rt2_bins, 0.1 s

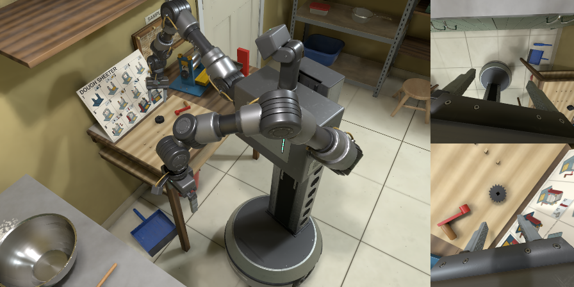R 185 -705 96, 24 9 -97, 89 -42 18, 64. L 528 7 329, 0 0 -100, 0 -100 0, 110. Base. Camera 810 558 1213, -42 -54 -73, -75 65 -5

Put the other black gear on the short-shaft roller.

0 135 137 126 144 130 145 106 128 128 128 128 128 128 0 128 128 128
